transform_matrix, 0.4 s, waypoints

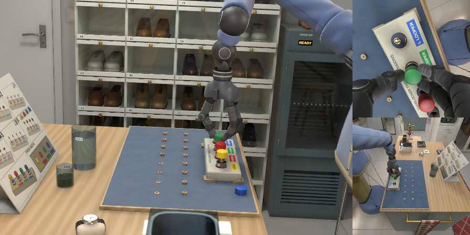R 528 -184 98, -1 0 -100, -91 42 1, 21, tips 0 -22 176, 15 21 177, -15 22 178. Camera 563 1376 610, 6 -96 -29, -100 -8 4
matrix: -0.418 -0.908 -0.009 0.528 -0.908 0.418 -0.003 -0.184 0.007 0.007 -1.000 0.098; gripper: 0.021; thumb: 0.000 -0.022 0.176; index: 0.015 0.021 0.177; middle: -0.015 0.022 0.178

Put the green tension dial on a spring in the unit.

matrix: -0.936 -0.353 -0.006 0.528 -0.353 0.936 -0.001 -0.184 0.007 0.001 -1.000 0.098; gripper: 0.007; thumb: 0.000 -0.005 0.170; index: 0.015 0.008 0.173; middle: -0.015 0.004 0.172
